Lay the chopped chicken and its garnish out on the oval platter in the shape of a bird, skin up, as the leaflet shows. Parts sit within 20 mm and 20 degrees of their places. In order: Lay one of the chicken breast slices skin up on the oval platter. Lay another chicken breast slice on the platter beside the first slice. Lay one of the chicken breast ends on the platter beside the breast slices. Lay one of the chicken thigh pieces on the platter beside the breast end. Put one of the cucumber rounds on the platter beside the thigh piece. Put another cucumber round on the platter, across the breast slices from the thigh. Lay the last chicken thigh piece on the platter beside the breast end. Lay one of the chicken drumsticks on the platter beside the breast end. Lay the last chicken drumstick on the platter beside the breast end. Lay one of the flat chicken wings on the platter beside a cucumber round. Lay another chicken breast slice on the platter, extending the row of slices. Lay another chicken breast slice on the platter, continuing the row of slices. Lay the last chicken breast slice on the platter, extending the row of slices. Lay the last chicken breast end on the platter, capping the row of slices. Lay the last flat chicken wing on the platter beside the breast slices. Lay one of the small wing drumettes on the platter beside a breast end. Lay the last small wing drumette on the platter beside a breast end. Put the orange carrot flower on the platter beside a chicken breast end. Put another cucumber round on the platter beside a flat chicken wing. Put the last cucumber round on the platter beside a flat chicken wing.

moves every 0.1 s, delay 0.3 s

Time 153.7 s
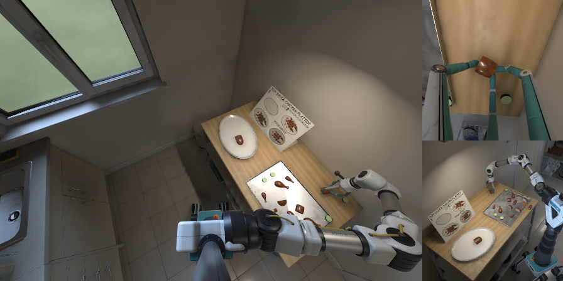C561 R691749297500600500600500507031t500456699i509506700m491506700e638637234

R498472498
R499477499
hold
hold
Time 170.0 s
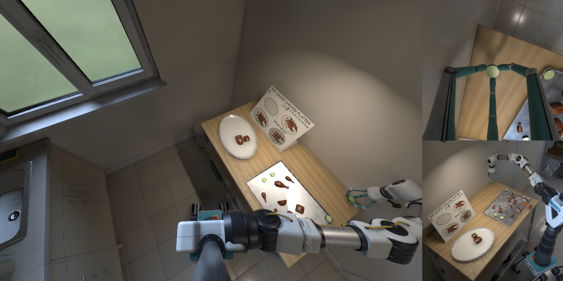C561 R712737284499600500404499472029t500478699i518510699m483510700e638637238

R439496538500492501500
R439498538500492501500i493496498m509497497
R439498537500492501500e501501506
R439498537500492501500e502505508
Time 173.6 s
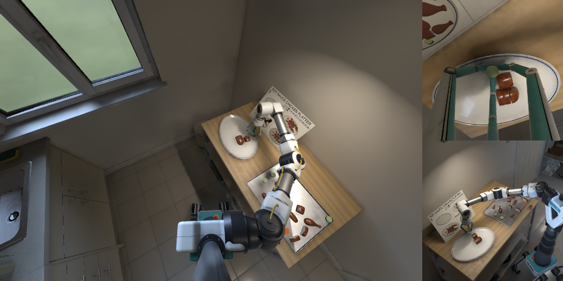C561 R577744405498600499448498415029t500478699i518510699m483511700e600676318

hold
hold
hold
Rt500502499i496498499m504498499
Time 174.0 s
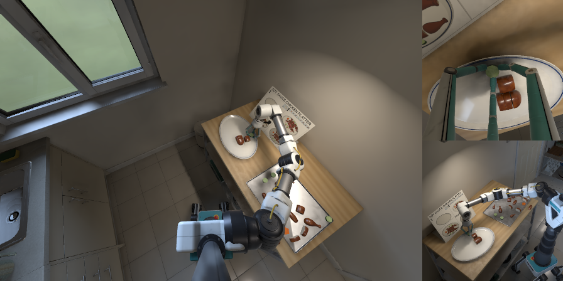C561 R577747405498600499448498415029t500478699i518510699m483511699e599677318

Rt500501500i500500501m500500501
Rt500499500i501501500m499500500
Rt500498500i501501499m499501499
Rt500497500i502501499m498501499
Rt500497500i502501500m498501500
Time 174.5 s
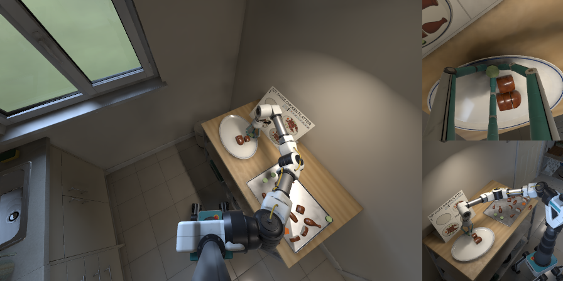C561 R577748405498600499448498415030t500478699i519511700m483511700e599677318

Ri503502500m496502500
hold
R499492499m497501500
R499480499
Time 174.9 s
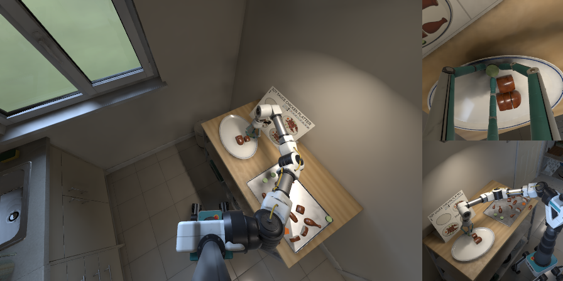C561 R577748405498600499448498415036t500474699i521512699m480513699e599677318

R503468494500499500500
R509459484500497500500
R519461471500494500500
R528471457500493500500
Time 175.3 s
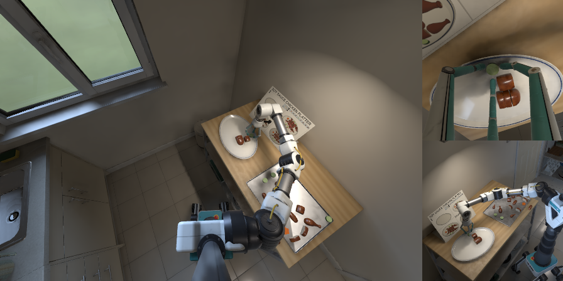C561 R577744405498600499448498415040t500474699i523513699m477514699e599677318

R534484446500492500500
R536492442500491500500
R537496440500491500500
R537498440499491500500
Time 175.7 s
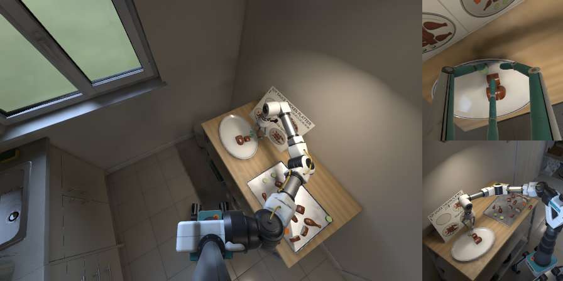C561 R584733395499600500453499412040t500474699i523513699m477514699e608673312

R537499440499491500500
R537498440499491500500
R537498440499491500500
R537498439499491500500
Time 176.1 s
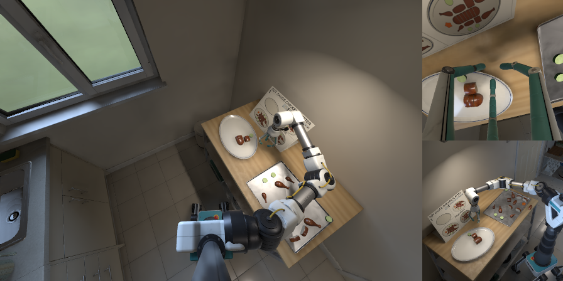C561 R596732376499600500462500407040t500474699i523513699m477514699e623671294

R537499440500492501500
R537498440500492501500
R537498440500491500500
R536498441500491500500
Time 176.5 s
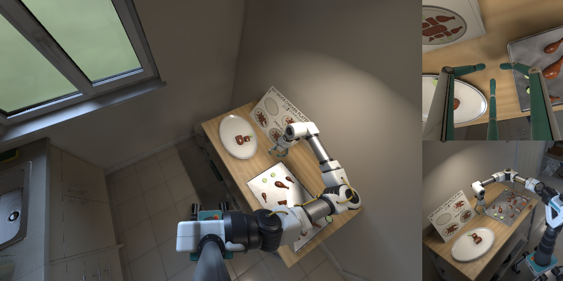C561 R609732356499600500472499404040t500474699i523513699m477514699e634663273

R536498441500491500500
R537498441500492500500
R537498440500492500500
R538499440500491500500e488458454
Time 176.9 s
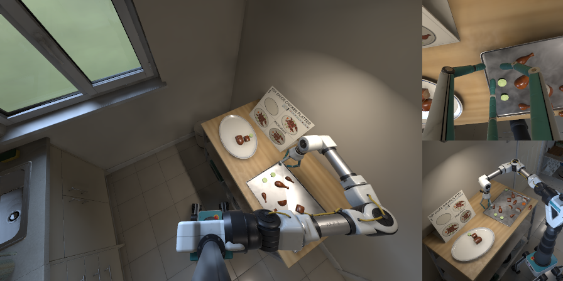C561 R622732337499600500482500402040t500474699i523513699m477514699e639646253

R537499440500491501500e487467456
R538499440500491501500e486474458
R537499440500492500500e485478460
R537499440500491500500e485483462
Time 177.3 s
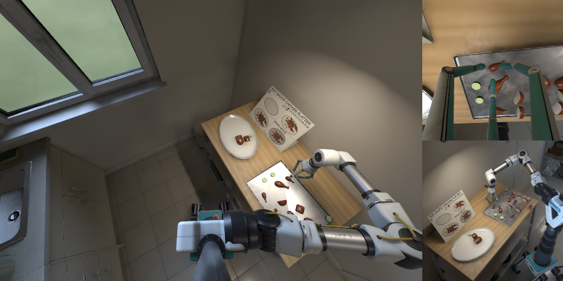C561 R635732317499600500493500400040t500474699i523513699m477514699e637628236

R537498440500491500500e485487463
R538498440500491500500e486493465
R538499440500491500500e486496467
R537499440500491500500e487500469
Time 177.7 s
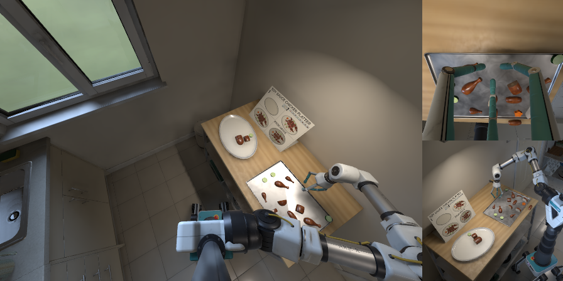C561 R646733300498600500501500400040t500474699i523513699m477514699e631619221

R537500441500491499500e488504471
R536501441500491499500e490508473
R534507445499492499500e493512478
R529514451499492500500
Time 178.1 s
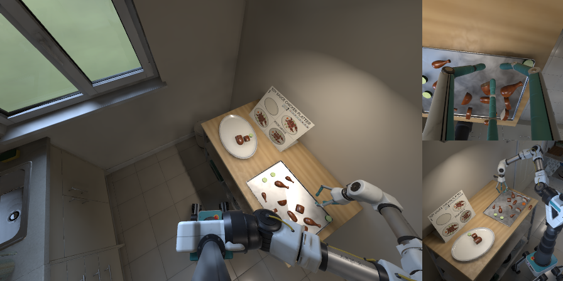C561 R661733278498600500513500401040t500474699i523513699m477514699e626616209

R522520464499493500500
R513521479500495500500
R505516491
R500509497
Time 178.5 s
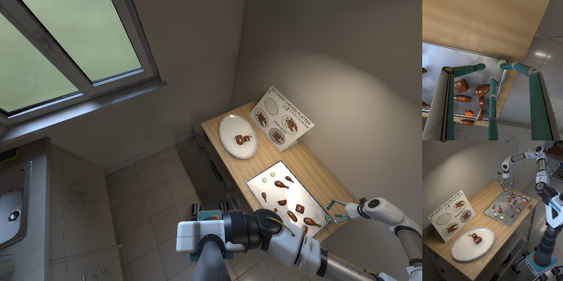C561 R671735262498600500521500402040t500474699i523513699m477514699e622618201

hold
hold
hold
hold
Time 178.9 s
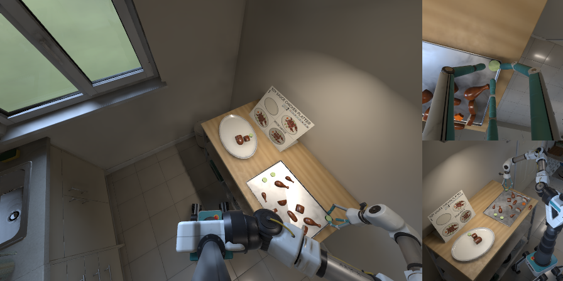C561 R674741256498600500526500403040t500474699i523513699m477514699e623621199

hold
R499498502
hold
R499499502
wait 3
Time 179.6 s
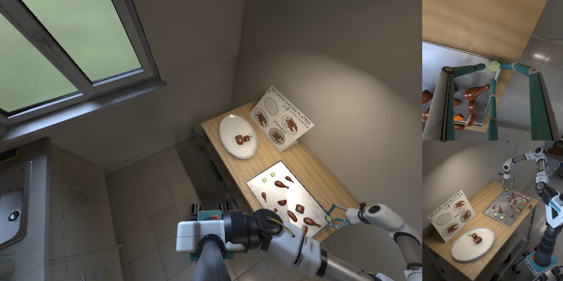C561 R674741257498600500526500403040t500474699i523513699m477514699e623621199

R497507500500500499500
R496514500
R496518500
R498516500
R497510500
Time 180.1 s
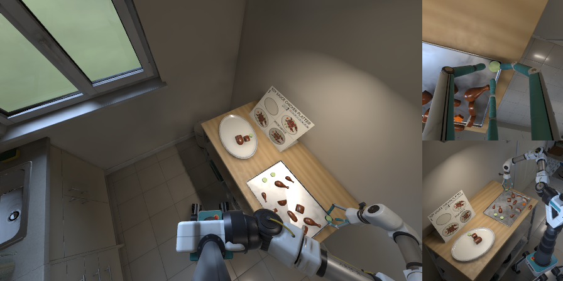C561 R674742257499600500526500403040t500474699i523513699m477514699e623622200

R496504501
R493500502
R490499502
R489499503
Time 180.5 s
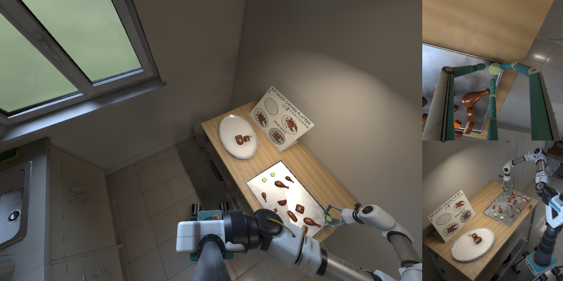C561 R674748257499600500526500403040t500474699i523513699m477514699e624624201

R489499503i500500501
R492497503
R495496502
hold
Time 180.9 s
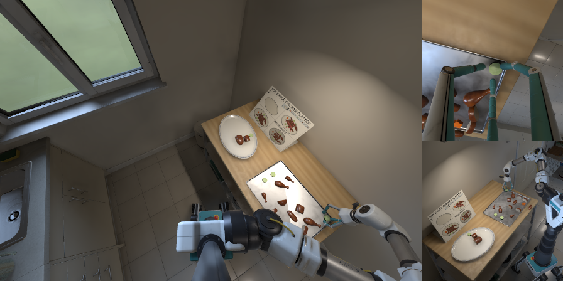C561 R671748257499600500526500403040t500474699i523514699m477514699e624623201

hold
R499498500
hold
hold
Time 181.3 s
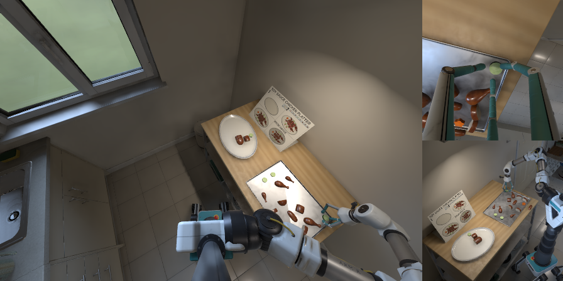C561 R670747258499600500526500403041t500474699i523514700m477514699e623622200

R502498499
R505499497
R505502497
R502505499
R500506500
R499505501
hold
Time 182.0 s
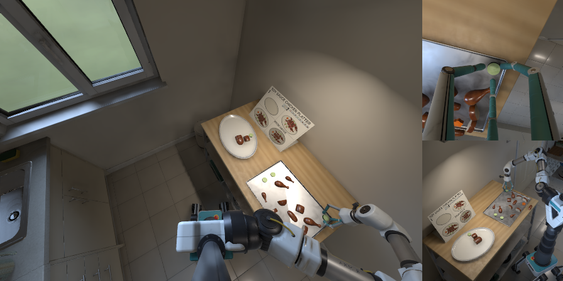C561 R671747257499600500526500403041t500474699i523514700m477514699e624622200

hold
hold
R499499500
hold
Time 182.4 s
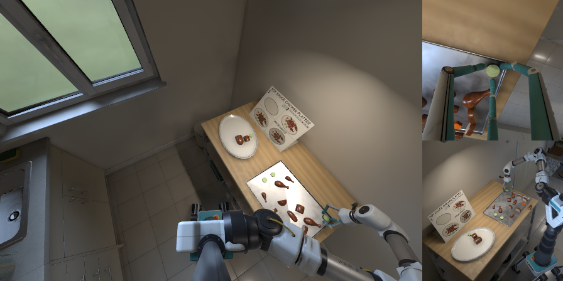C561 R671749257499600500526500403041t500474699i523514700m477514699e624623201

hold
Rt500505500i495497499m504497500
hold
Rt500505500i495497500
Rt500501500i500499500m504498500
Rm504498500
Rm500500501
